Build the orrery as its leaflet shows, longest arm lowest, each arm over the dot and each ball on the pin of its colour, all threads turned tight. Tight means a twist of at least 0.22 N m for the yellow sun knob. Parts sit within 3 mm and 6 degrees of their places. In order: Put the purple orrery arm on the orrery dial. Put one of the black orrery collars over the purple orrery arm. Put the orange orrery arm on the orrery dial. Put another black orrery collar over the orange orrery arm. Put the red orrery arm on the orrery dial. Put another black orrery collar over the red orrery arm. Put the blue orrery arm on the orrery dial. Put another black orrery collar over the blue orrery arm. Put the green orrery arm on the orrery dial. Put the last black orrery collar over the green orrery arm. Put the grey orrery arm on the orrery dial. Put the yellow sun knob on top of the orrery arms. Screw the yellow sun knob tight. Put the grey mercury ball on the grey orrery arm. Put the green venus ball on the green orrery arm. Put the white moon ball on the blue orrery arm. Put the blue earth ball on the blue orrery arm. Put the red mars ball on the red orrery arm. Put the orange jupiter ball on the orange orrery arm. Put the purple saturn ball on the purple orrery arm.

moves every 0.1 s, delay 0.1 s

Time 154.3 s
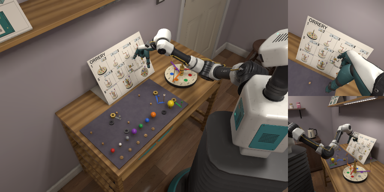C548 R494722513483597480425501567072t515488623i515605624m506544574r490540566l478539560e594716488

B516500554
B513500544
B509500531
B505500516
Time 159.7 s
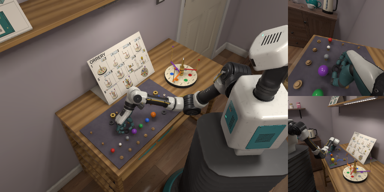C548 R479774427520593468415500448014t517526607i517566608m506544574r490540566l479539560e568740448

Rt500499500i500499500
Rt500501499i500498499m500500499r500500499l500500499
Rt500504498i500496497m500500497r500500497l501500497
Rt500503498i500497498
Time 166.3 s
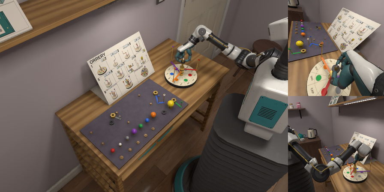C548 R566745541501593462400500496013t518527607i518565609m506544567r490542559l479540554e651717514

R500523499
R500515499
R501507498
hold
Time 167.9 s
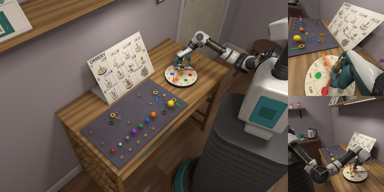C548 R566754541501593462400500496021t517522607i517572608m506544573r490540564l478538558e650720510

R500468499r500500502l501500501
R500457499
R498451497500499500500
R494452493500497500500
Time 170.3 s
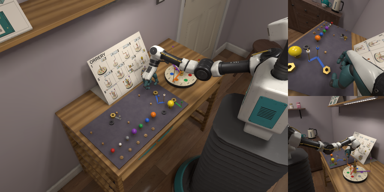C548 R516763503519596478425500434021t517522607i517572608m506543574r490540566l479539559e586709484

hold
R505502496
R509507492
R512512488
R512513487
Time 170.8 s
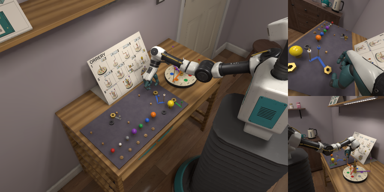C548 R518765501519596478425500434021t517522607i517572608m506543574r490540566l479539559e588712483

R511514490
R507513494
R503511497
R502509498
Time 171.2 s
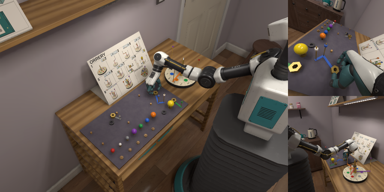C548 R522770498519596478425500434021t517522607i517572608m506543574r490540566l479539559e592719480

R501504498
hold
hold
Rt500505499i500495500
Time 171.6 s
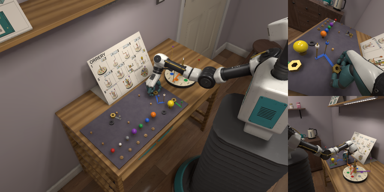C548 R522773498519596478425500434021t517522607i517572608m506543574r490540566l479539559e592719480

hold
Ri500495500
Rt500498500i501495500
Ri501495500
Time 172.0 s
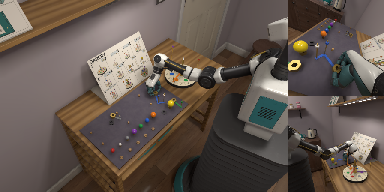C548 R522773498519596478425500434015t517526606i517567608m506543574r490540566l479539559e592719480

Rt500501500i500497499
R501499499t501510497i502491495m500500498r500500498l500501499
Rt502518493i503486491m500500497r500500497l500500497
Rt502519492i504484490m500500497l501500497
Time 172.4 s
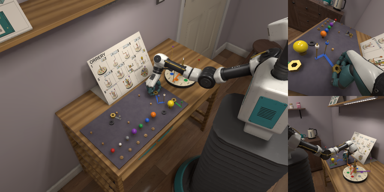C548 R522773498519596478425500434014t517526606i518564607m506543573r490540565l479539558e592719480

Rt501520492i503481490m500500497r500500497l501500497
Rm500500497r500500497l501501497
Rt502520491i497481489m500500497
Ri500480488m500500497r500500497l500500498
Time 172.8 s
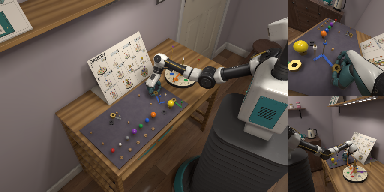C548 R522773498519596478425500434012t517527607i521565608m506544569r490540561l479539555e592719480

R500498499m500500497l500500498
R500490499m500500497r500501497
R500480499
R501466499500501501500m500501498l500501499
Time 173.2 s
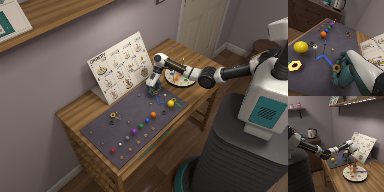C548 R522771498519596478425500434012t517527607i520565608m506544565r490540558l479540552e592719480

R503456500500502500500m500501498r499501498
R505447503500505500500
R508445506500508500500
R512449510499513500500t503520490r500502499l500501499
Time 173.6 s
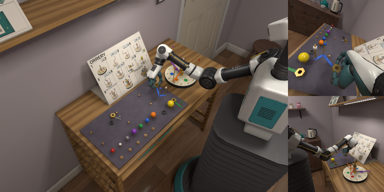C548 R523753499517596478421500438013t517527607i520565608m506545563r490541557l479540551e594721480

R515457513499516499500
R516466515500518499500
R517474516500519499500
R518480516500519500500
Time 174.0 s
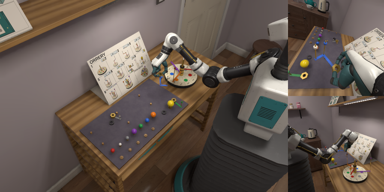C548 R529738505512596474409500458013t517527607i520565608m506545563r490543556l478541551e600723485

R518483515499519500500
R518484515499520500500
R518484515500520500500
R517484515500519500500
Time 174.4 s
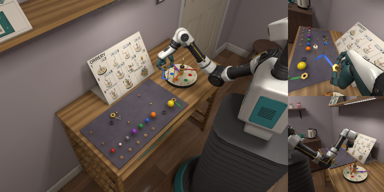C548 R536731511504596471401500485013t517527607i520565608m506545563r490543556l478541551e610727491

R517483516500519500500
R518483516500519500500
R518483515500519500500
R518483514500519500500
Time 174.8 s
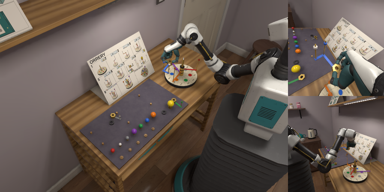C548 R542725518496596471401500512013t517527607i520565608m506545563r490543556l478541551e620728496

R517483514500519500500
R517483515500520500500
R517484515500520500500t504520490
R518484514500519500500
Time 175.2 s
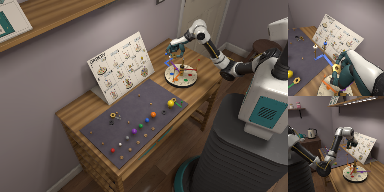C548 R549719525488596473408500539013t517527607i520565608m506545563r490543556l478541551e630727502

R518483514500519499500
R518483515500520499500
R517483515500519500500
R517484514500519500500
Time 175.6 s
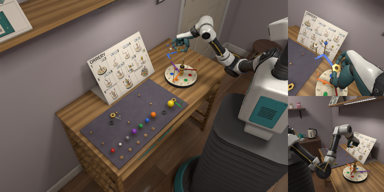C548 R556713532482596477422500563013t519527607i520565608m506545563r490543556l478541551e637724506

R517485514500519500500
R516490513500519500500
R515498512501517499500
R512510510501514499500
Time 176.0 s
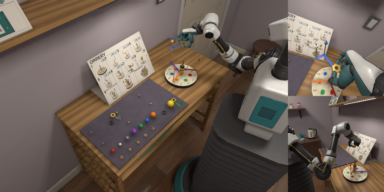C548 R563709538476596483442500581013t519527607i520565608m506545563r490543556l478541551e642721510

R509521507500510500500
R506530504500507500500
R504534502500504500500
R501529500
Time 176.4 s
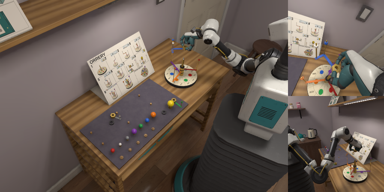C548 R566719542474596486453500588012t519527607i520565608m506545563r490543556l478541551e648724508

R500519499
R499509498
hold
hold
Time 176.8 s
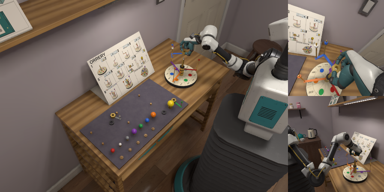C548 R566726542474596486454500589012t519528607i520565608m506545563r490543556l478541551e652727503

hold
R501506498
R502514497
R501518496
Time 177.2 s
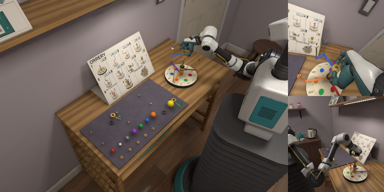C548 R566728542474596486454500589012t519528606i520565608m506545563r490543556l478541551e652728503

R500515497
R500513498
R500511499
R500510499
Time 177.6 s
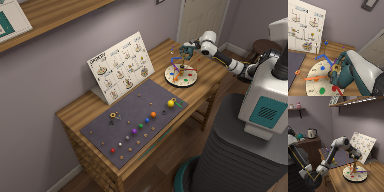C548 R567735541474596486454500589012t519528606i520565608m506545563r490543556l478541551e655731499

R500510499
R500512498
R499515498
R500523499
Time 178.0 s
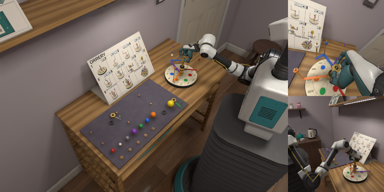C548 R566740541474596486454500589012t519528606i520565609m506545563r490543556l478541551e655732497

R500526498
R501523498
R500516498
R500507498
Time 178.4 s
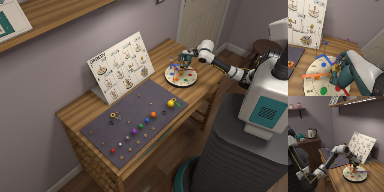C548 R567750541474596486454500589012t519528607i520565609m506545563r490543556l478541551e656736492

hold
hold
Rt501510496i501489495
Rt500500499i500499500
Rt500498500i500502500
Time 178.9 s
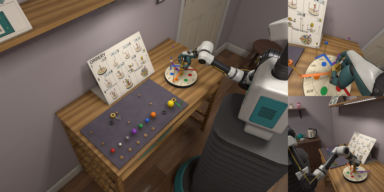C548 R567751541474596487454500589012t519528607i520565609m506545563r490543556l478541551e656736490

R500499498t500495501i500504500
R500499499t499494500i499506499m500499503r500499502l500499501
Rt498496500i498505499m500500506r500497503l500498505
Rt498499499i497503499m500498507r500498506l500499504
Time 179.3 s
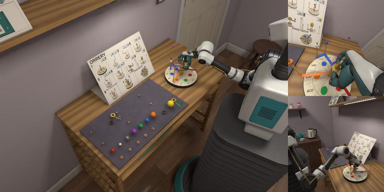C548 R567752541474596486454500589019t519523607i520569609m506544564r490543556l478541551e657736490

Ri498500500m500500506r500499504l500499503
R500493499t499501500i499499500m500500505l501499504
R500485499r500500502l501499504
R499472499m500500502r500500502l501500504
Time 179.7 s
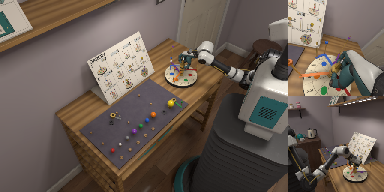C548 R567751541474596486454500589021t517522606i517572608m506543572r490541561l478539556e657736491

R499461499m500500501r500500502
R495456499500498500500r500500502
R487458498500496499500r500500502
R474467498501492499500t500498500i500501500r500500502
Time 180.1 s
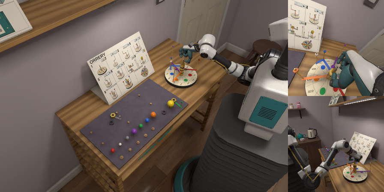C548 R566738541474596486453500588020t517523607i517572608m506543574r490541564l479539559e654732497

R459478498501488499500
R448487497501485499500
R442491496501483499500
R445497496501483499500
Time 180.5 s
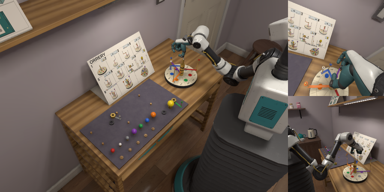C548 R551728541478596483440500580022t517521607i517572608m506544574r490540566l479539560e630732496

R450504497501485499500
R462515498502488500500
R474525498502492501500
R487529498501496501500
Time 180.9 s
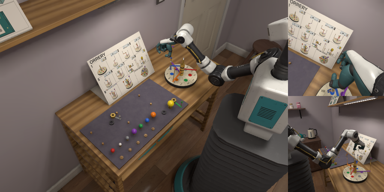C548 R531730540484597480424501565022t517521607i517572608m506544574r490541566l479539560e610726491

R495525499
R499515499
R501506499
hold
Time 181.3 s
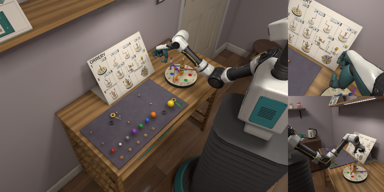C548 R527740540484597480422500562022t517521607i517572608m506544574r490541566l479539560e609728488

hold
hold
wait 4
B500501503
B502503513
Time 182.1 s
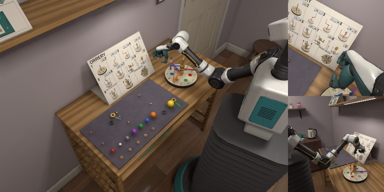C548 R527741540484597480422500562022t517521607i517572608m506544574r490541566l479539560e610728488

B504507527
B506511541
B507514553
B508516562
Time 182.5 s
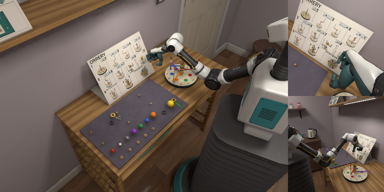C548 R515741530485597479417500556022t517521607i517572608m506544574r490541566l479539560e601728484

B509518569
B510518572
B510519573
B509518568
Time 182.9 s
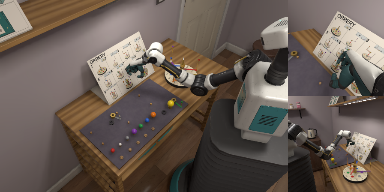C548 R485741498490597476408500538022t517521607i517572608m506544574r490541566l479539560e579728471

R502498499 B508516562
B507514555
B506511543
B504508531
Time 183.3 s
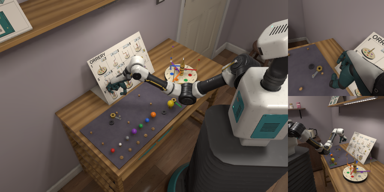C548 R464741464495597475402500520022t517521607i517572608m506544574r490541566l479539560e561729456

B502504516
hold
hold
hold
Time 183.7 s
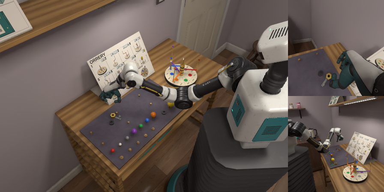C548 R459741453496597475401500514022t517521607i517572608m506544574r490541566l479539560e556729451

hold
hold
R502506496500498500500
R504515493500497500500
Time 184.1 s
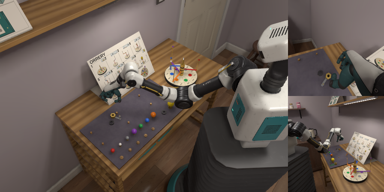C548 R459741453496597474401500514022t517521607i517572608m506544574r490541566l479539560e556729450

R505527488500494500500
R505534484500492500500
R506538482500492500500
R506535483500493500500
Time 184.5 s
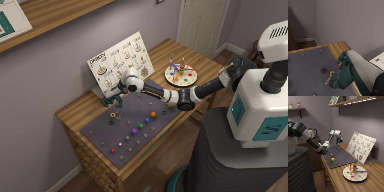C548 R460751449498597474400500506022t517521607i517572608m506544574r490541566l479539560e559732449

R505527487500494500500
R504518491500496500500
R502508495
R501501498500499501500
